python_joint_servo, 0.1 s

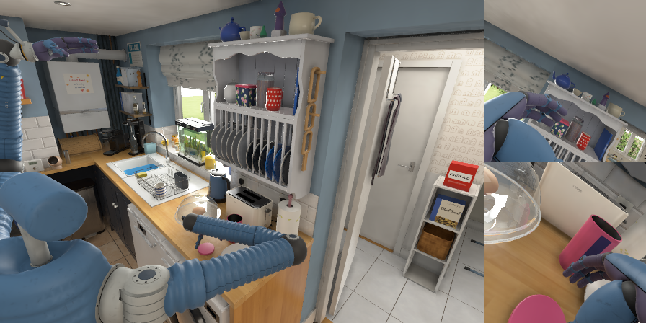R joints 80 63 -90 132 40 -98 122, 601 -318 55, 16 7 -98, 63 -77 5, 116, tips 16 -28 138, 23 111 142, 6 111 142, -11 112 138. L joints 110 31 -26 96 -89 67 -87, 458 79 993, -14 -98 -11, -94 17 -31, 116, tips 15 27 139, 23 -111 142, 6 -111 142, -11 -111 137. Torso joints 424. Camera -446 -518 935, 93 2 -36, 3 -100 2
right.servo_j([1.399, 1.094, -1.579, 2.296, 0.705, -1.719, 2.121])
right.gripper.move(0.116)
right.move_thumb(0.016, -0.028, 0.138)
right.move_index(0.023, 0.111, 0.142)
right.move_middle(0.006, 0.111, 0.142)
right.move_ring(-0.011, 0.112, 0.138)
left.servo_j([1.913, 0.540, -0.447, 1.669, -1.547, 1.168, -1.524])
left.gripper.move(0.116)
left.move_thumb(0.015, 0.027, 0.139)
left.move_index(0.023, -0.111, 0.142)
left.move_middle(0.006, -0.111, 0.142)
left.move_ring(-0.011, -0.111, 0.137)
torso.move(0.424)

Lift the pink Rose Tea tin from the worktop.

right.servo_j([1.395, 1.147, -1.573, 2.356, 0.636, -1.696, 2.214])
right.move_thumb(0.016, -0.028, 0.139)
right.move_index(0.024, 0.111, 0.142)
right.move_ring(-0.010, 0.111, 0.137)
left.servo_j([1.911, 0.541, -0.447, 1.672, -1.547, 1.167, -1.523])
torso.move(0.425)
